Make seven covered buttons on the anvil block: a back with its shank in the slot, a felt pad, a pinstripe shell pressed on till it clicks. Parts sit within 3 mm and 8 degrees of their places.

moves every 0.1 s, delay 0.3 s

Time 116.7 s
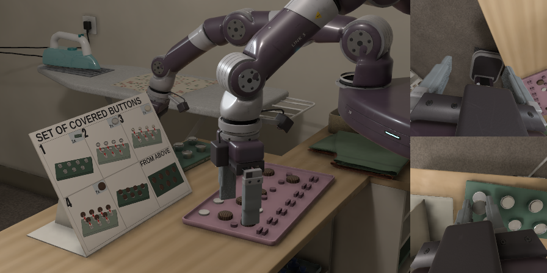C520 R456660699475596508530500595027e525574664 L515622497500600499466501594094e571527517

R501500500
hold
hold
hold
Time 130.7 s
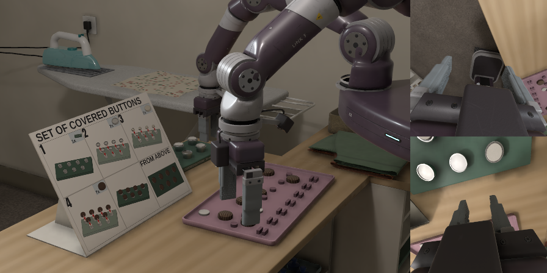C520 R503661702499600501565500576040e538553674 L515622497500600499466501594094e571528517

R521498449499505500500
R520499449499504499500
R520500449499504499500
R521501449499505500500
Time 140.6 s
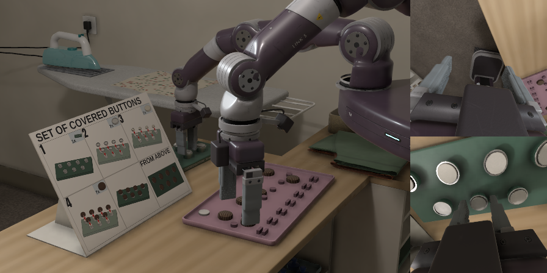C520 R485673710500600500559500581040e532581674 L515622497500600499466501594094e571529517

hold
R501488499
R503478498
R510475489
R518479478
R526483467
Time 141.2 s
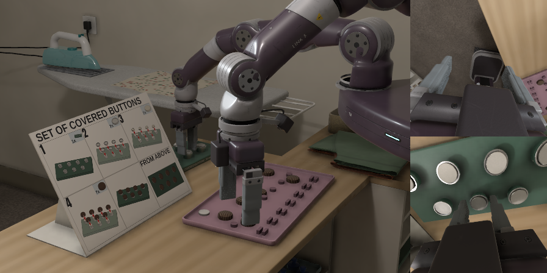C520 R485672710500600500559500581040e532579674 L515622497500600499466501594094e571529517

R530487459
R530491455
R527493452
R524495451
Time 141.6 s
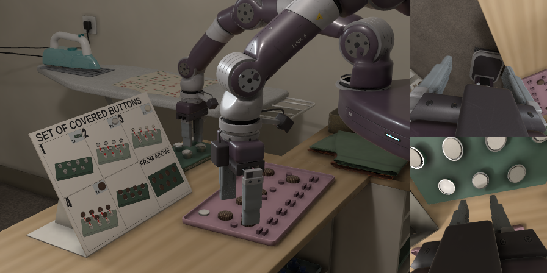C520 R491664702500600500559500581040e532560671 L515622497500600499466501594094e571529517

R521497449
R517498448
R513499447
R508500446
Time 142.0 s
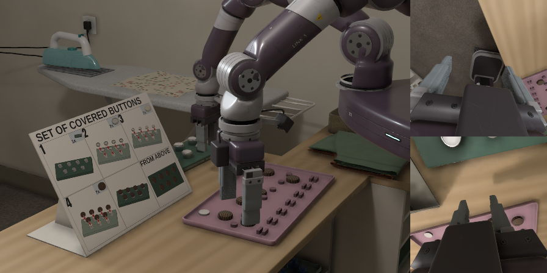C520 R502661682500600500559500581040e534546662 L515622497500600499466501594094e571529517

R504502446
R500503446
R497505446
R493507447
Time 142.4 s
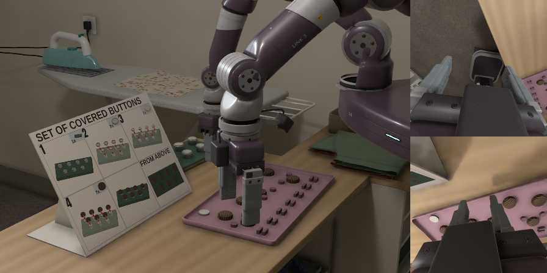C520 R507661660500600500559499581040e532541650 L515622497500600499466501594094e571529517

R490508448
R488510453500500501500
R487512460
R489516470
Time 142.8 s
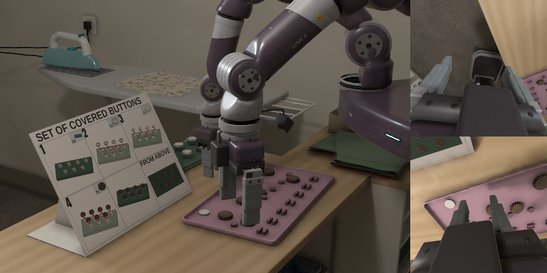C520 R504664635501600500559499581040e528543630 L515622496500600499466501594094e571529517

R493517480
R497516489
R500512496
R501508499
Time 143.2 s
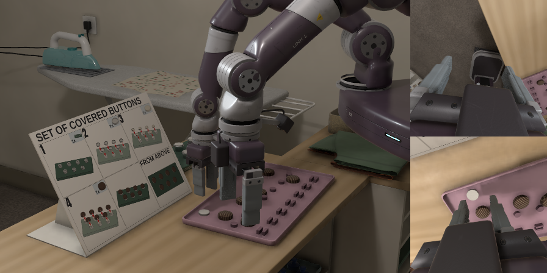C520 R499669621500600501559499581040e525548622 L515622496500600499466501594094e571528517

R500504500
hold
hold
hold
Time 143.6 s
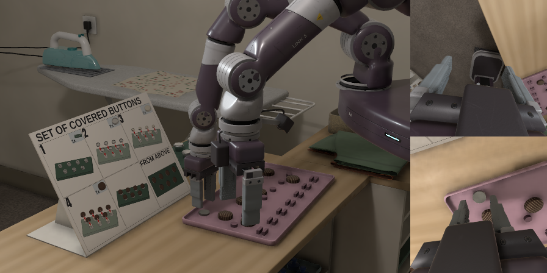C520 R498674619500600500559500581040e524553620 L515622496500600499466501594094e571528517

hold
hold
R501500501
hold
R501499501
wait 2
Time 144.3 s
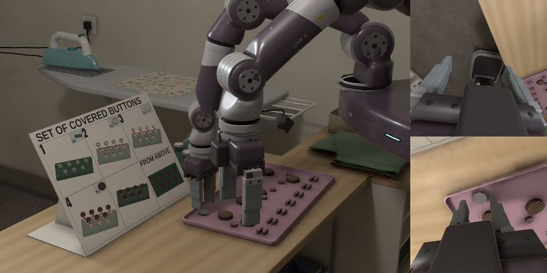C520 R498675619500600500559500581040e523554620 L515622496500600499466500594094e571528517

R502506500
R502513501
R502513501
R501509500
R501504500
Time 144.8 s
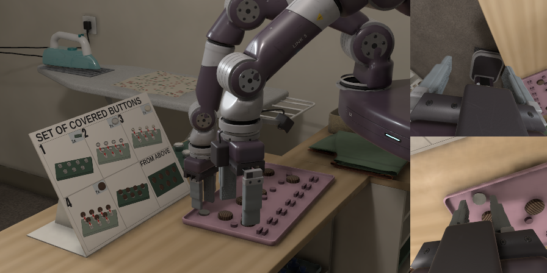C520 R498676619500600500559500581040e523555620 L515622496500600499466500594094e571528517

R501502500
hold
hold
R501499500500500500497
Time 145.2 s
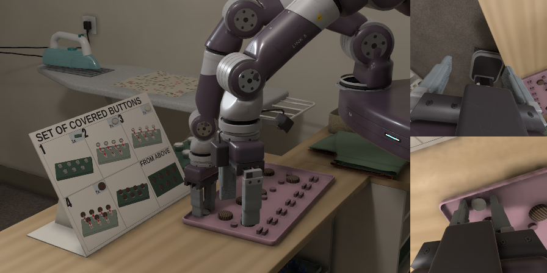C520 R498680619500600500559500581040e522559620 L515622496500600499466501594094e571528517

hold
R501499500500500500497
hold
R501499500500500500497
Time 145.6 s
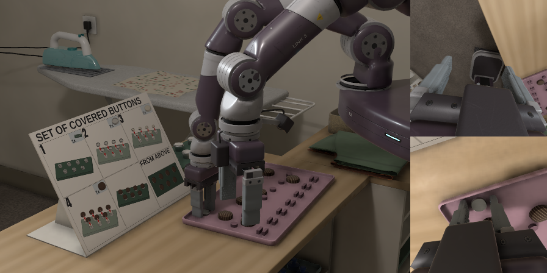C520 R498681619500600500559500581037e522559620 L515622496500600499466500594094e571528517

hold
R501499500500500500497
hold
R501499500500500500497
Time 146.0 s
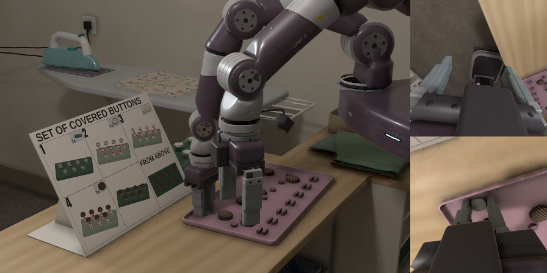C520 R498681619500600500559500581031e522559620 L515622496500600499466500594094e571528517

hold
R501497500
R500489500
R501478501
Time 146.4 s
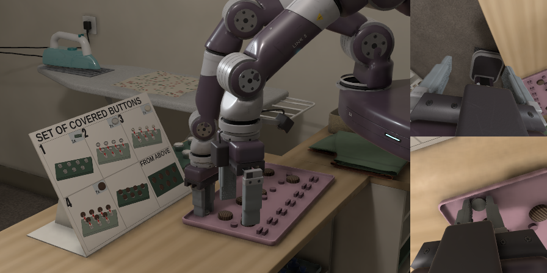C520 R498681619500600500559499581027e522559620 L515622496500600499466500594094e571528517

R506471507
R511468516
R516470528
R520473539500500500500
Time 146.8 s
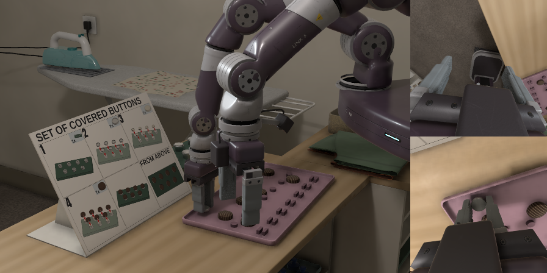C520 R498676619500600500559500581027e523555620 L515622496500600499466501594094e571528517

R521478546
R520482549
R516486551
R511488553
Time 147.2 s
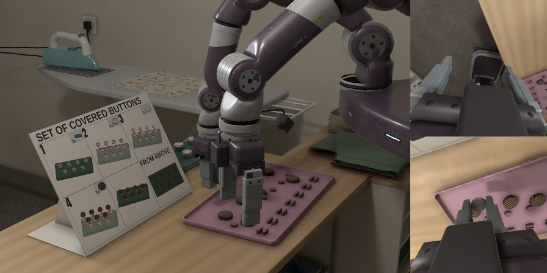C520 R504664630499600500559500581027e528542628 L515622496500600500466500594094e571529517

R502490554
R495492554
R486495552
R478496550
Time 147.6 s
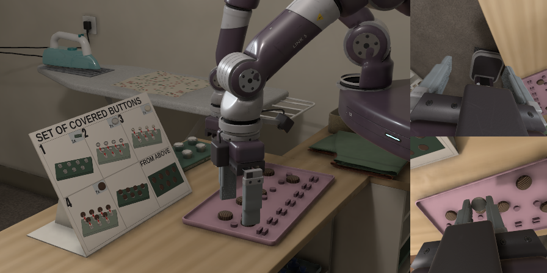C520 R511658651499600500559501581027e534536644 L515622496500600500466500594094e571529517

R470498546
R465500541
R460502536
R457504532
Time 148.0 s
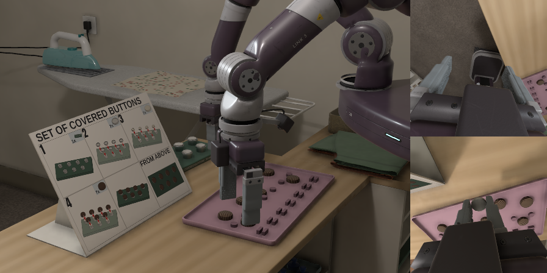C520 R504655675500600500559500581027e535541659 L515622497500600499466500594094e571529517

R457505526
R461507521
R468509515
R477511510
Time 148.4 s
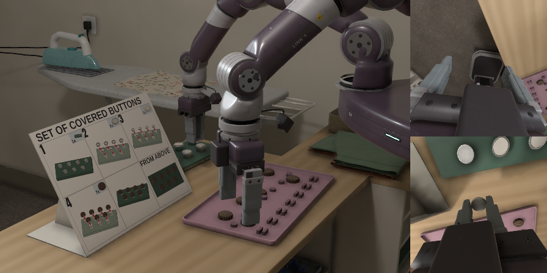C520 R490656688501600500559500581027e531551663 L515622497500600499466501594094e571529517

R488512505
R497511501
R500508499
R501504499
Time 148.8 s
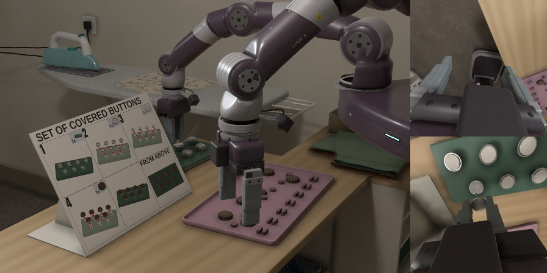C520 R476660696501600500559500581027e527568665 L515622497500600499466501594094e571528517

hold
hold
R501499500
hold
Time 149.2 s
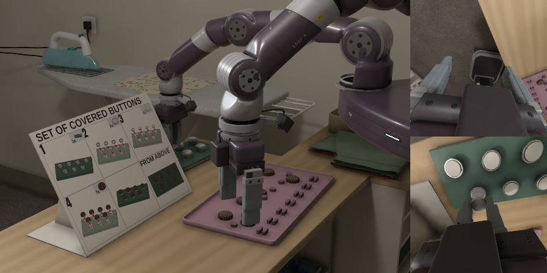C520 R475664696500600500559500581027e526573665 L515622497500600499466501594094e571529517

R501500499
R501505499
R501510500
R501513500
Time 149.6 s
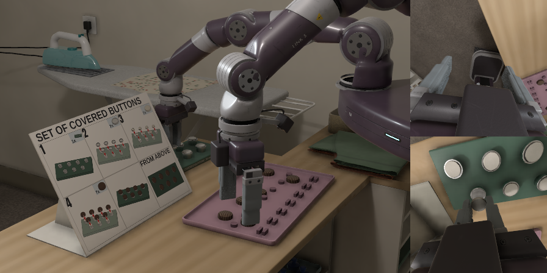C520 R475664696500600500559500581027e526573665 L515622497500600499466501594094e571529517

R501513500
R501511499
R501508499
R501506499
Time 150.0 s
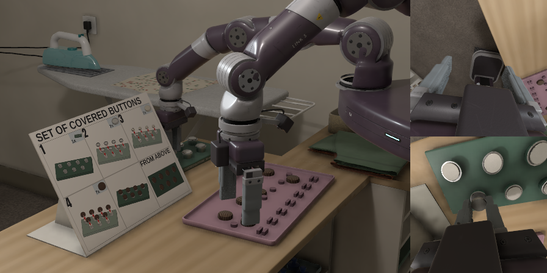C520 R474669696500600500559500581027e526577666 L515622497500600499466501594094e571529517

R502504499
hold
R501500500500500501513
R501499500
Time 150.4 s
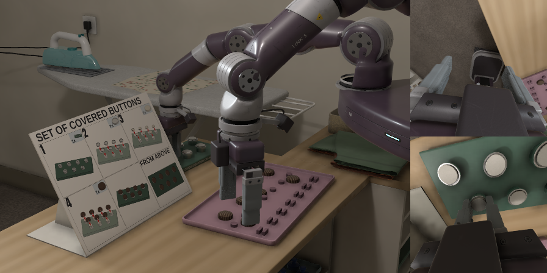C520 R474673696500600500559500581027e526582665 L515622497500600499466501594094e571529517

hold
hold
hold
hold
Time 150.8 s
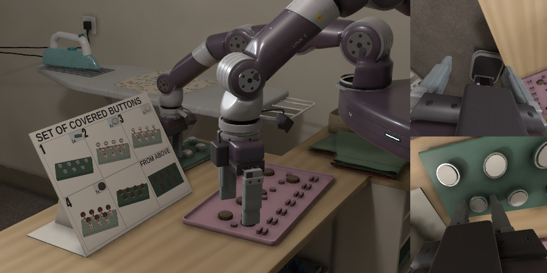C520 R474673696499600500559500581040e527583665 L515622497500600499466501594094e571529517

hold
hold
R502498498
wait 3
R501488499
R503478499500500500511
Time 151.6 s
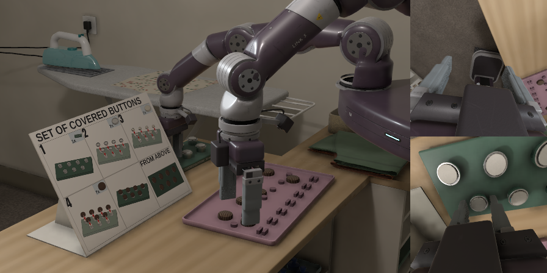C520 R474673696499600500559500581040e526582665 L515622497500600499466501594094e571529517

R512475498501501501500
R526479497501502502500
R538484495502503503500
R546488493502504504500
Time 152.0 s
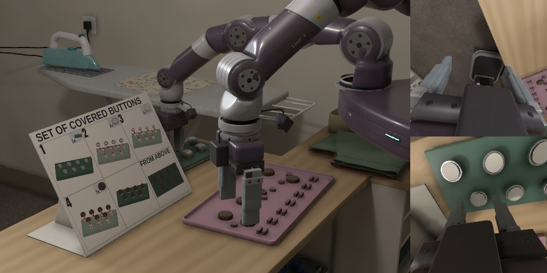C520 R475668696499600501559500581051e526577665 L515622497500600499466501594094e571529517

R550492492502504504500
R551495493502504504500
R550497493503504504500
R550498493503504503500e517478505 Le499502500
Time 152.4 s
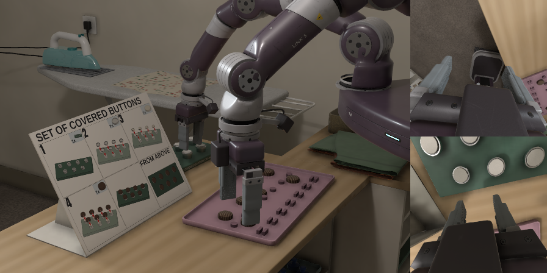C520 R491662693493600504563501578051e531556666 L515622497500600499466501594094e571529517

R550500493503504503500
R550502493503504503500
R550504493503504503500e516493509 Le500502500
R549504494504504503500
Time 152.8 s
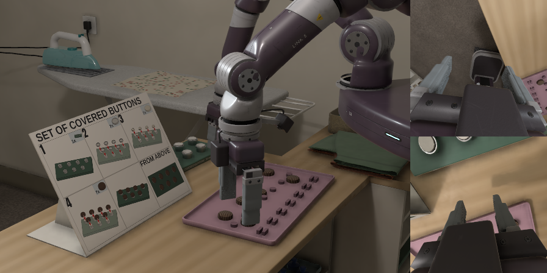C520 R512662690488599509567501574051e540544667 L515622497500600499466501594094e571529517

R546507495505504503500
R540510495504504503500
R530513496503503502500
R520514497503503502500
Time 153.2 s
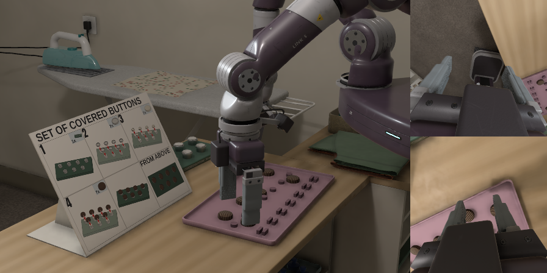C520 R532664688484597516571501570051e547540671 L515622497500600499466501594094e571529517

R511514498
R505512499
R502508499
R501504499
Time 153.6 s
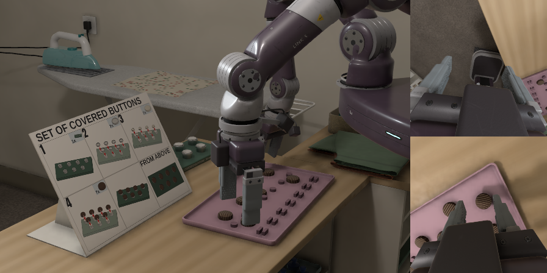C520 R543670686481596521574500567051e552546675 L515622497500600499466501594094e571529517

hold
R501499500
hold
hold
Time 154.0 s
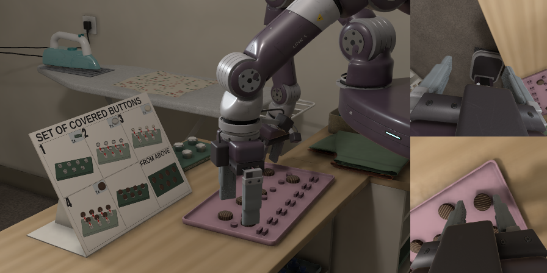C520 R543673686481596521575500567051e551550676 L515622497500600499466501594094e571529517

R503509501
R505518502
R505517501
R502509500
R501504499
R501502499
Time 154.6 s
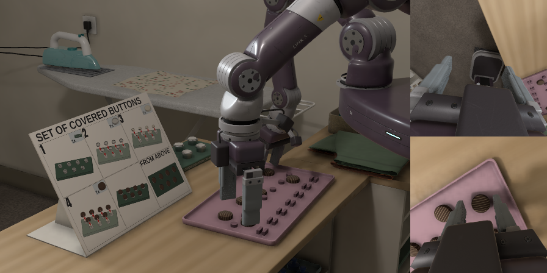C520 R544677687481596521574500567051e551554678 L515622496500600499466500594094e571529517

hold
hold
R501499500500500500476
hold
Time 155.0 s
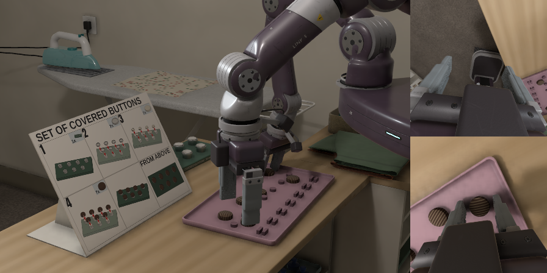C520 R544680687481596521574500567051e551557679 L515622497500600499466501594094e571529517

hold
hold
R501497499
R501488499
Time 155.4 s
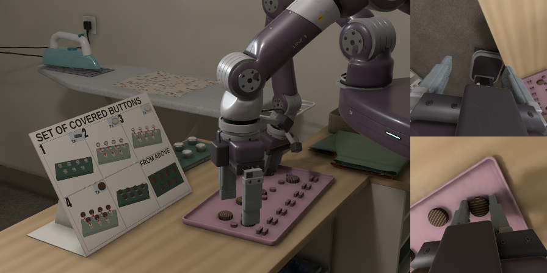C520 R544681687481596521574500567037e551557679 L515622497500600499466501594094e571529517

R500478501
R497470504500499500500
R492466509500498500500
R482467517500498500500
R473470526500497499500
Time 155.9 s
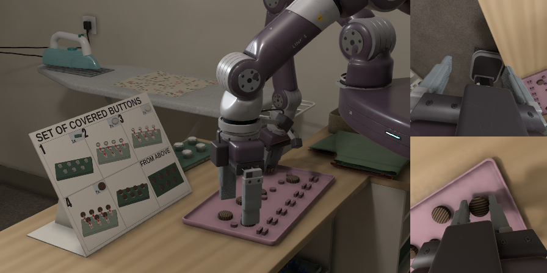C520 R544676687481596521574500567037e552553678 L515622497500600499466501594094e571529517

R468475531501497499500
R466480533501497499500
R465485534501496500500
R464488535501496500500
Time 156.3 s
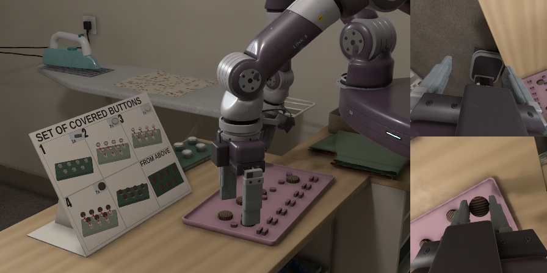C520 R537663694481596521572499569037e553540675 L516622496500600499466501594094e571529517

R464491535501497500500
R464493535501497500500
R463495535501496501500
R463497535500496501500
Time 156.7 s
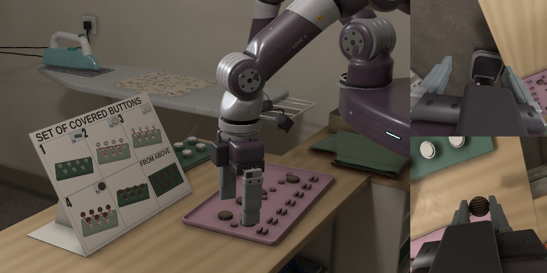C520 R522656708481596521569497573037e551538676 L515622497500600499466501594094e571529517

R463499535500497501500
R464501534500497502500
R467504531500496502500
R471506528500496502500
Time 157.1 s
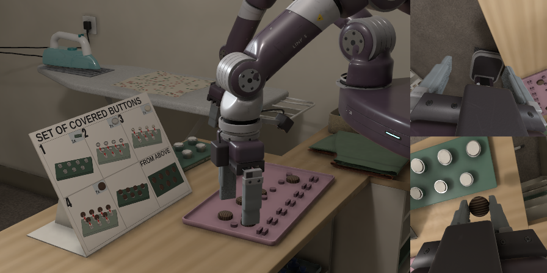C520 R506654723481596519565497576037e546546680 L515622497500600499466501594094e571529517

R477509521500497502500
R484512515
R492513508501499501500
R499512502
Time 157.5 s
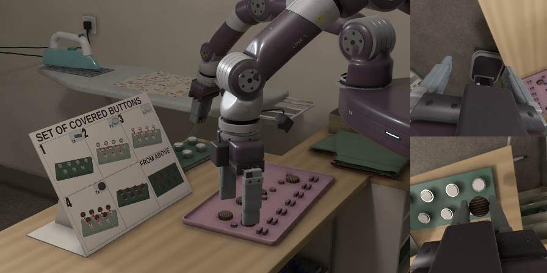C520 R492656737479596517561499580037e542562684 L515622497500600499466501594094e571529517

R502508499
R502504499
hold
hold
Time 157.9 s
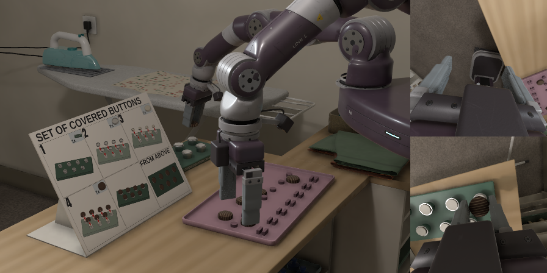C520 R487661741478596517559500581037e541576685 L515622497500600499466501594094e571529517

hold
R501505499
R501512499
R501516499
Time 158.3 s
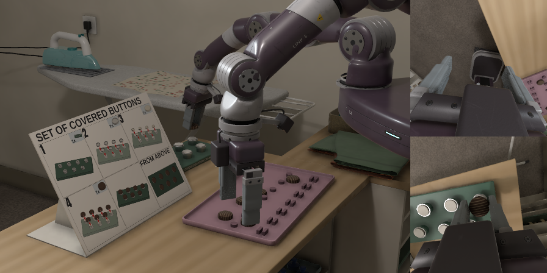C520 R487662741477596517559500581037e542577685 L515622497500600499466501594094e571529517

R501515500
R502512499
R502508499
R501505499
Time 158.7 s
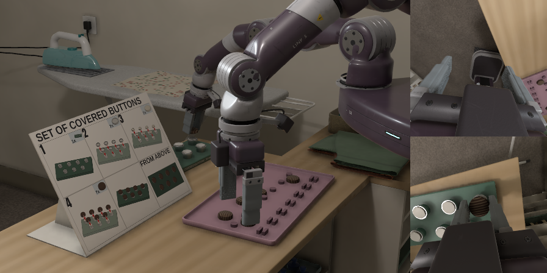C520 R487667741478596517559500581037e542582685 L515622497500600499466501594094e571529517

R502505499
R501503500
R502503499
hold
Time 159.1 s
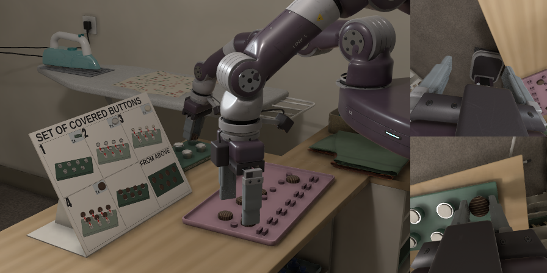C520 R487672741478596517559500581037e542588684 L515622497500600499466501594094e571529517

hold
hold
hold
R501501499
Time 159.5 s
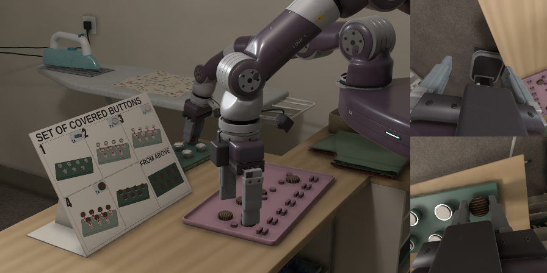C520 R487673742477596517559500581037e543590684 L515622497500600499466501594094e571529517

R501503499e500509500
R501505499 Le500499500
R501506499
R501507499
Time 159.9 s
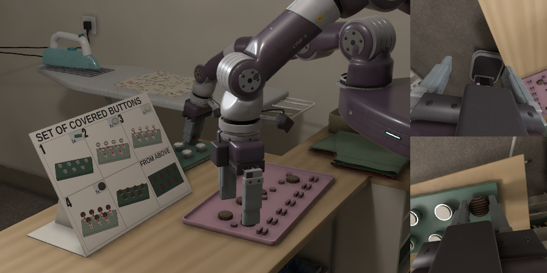C520 R487673742477596517559500581037e543591684 L515622497500600499466501594094e571529517

hold
hold
hold
R502503499
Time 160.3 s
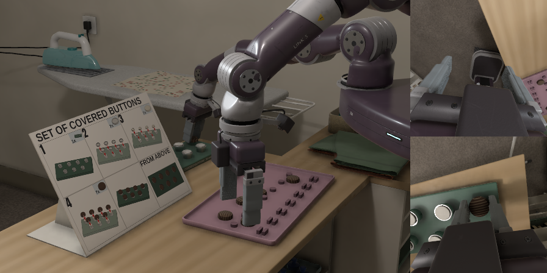C520 R487673742477596517559500581037e543594684 L516622496500600500466500594094e571529517

R502500499499500500514
R502499499
hold
hold
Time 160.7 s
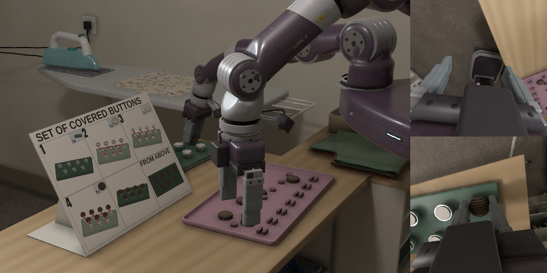C520 R487673742477596517559500581038e543593684 L516622496500600499466500594094e571529517

R502495498
R502487499
R502478498
R508475489501500500500
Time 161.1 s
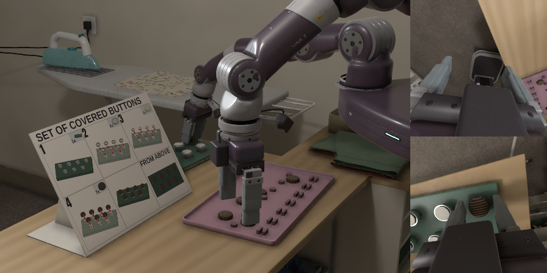C520 R487674742477596516559500581051e543592684 L515622497500600499466501594094e571529517

R517478477501500499500
R525482466
R530487459501500498500
R533492456
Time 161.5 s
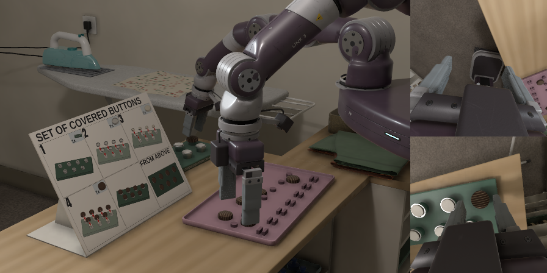C520 R489666739477596518559499581051e542578685 L515622497500600499466501594094e571529517

R533495455500500498500
R532496455
R532497455
R533499456
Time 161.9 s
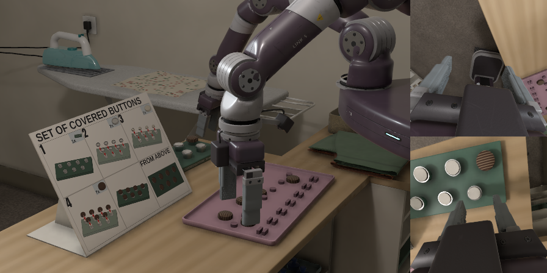C520 R501662722479596520559497580051e543555680 L515622496500600499466501594094e571529517

R532501455498500499500
R532502455
R532503455498500500500
R531504455498500500500
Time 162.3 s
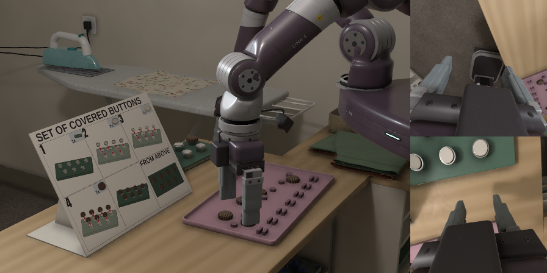C520 R514661703480596519559496580051e545544673 L515622497500600499466501594094e571529517

R531506456497499500500
R529508459
R526510465498500501500
R520513473
